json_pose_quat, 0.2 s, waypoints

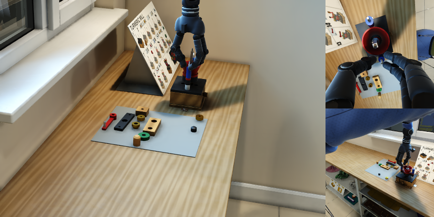R 759 -231 170, -4 1 -100, -98 20 5, 17, tips 0 -20 177, 15 20 178, -15 19 178. Base. Camera 261 1483 814, 29 -86 -42, -94 -35 6
{"arm": {"position": [0.759, -0.231, 0.170], "rotation": [0.013, 0.634, -0.773, -0.019], "gripper": 0.017, "thumb": [0.000, -0.020, 0.177], "index": [0.015, 0.020, 0.178], "middle": [-0.015, 0.019, 0.178]}, "base": [0.000, 0.000, 0.000]}

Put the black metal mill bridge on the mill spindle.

{"arm": {"rotation": [0.018, 0.634, -0.773, -0.018], "gripper": 0.020, "thumb": [0.000, -0.022, 0.177], "middle": [-0.015, 0.021, 0.178]}}
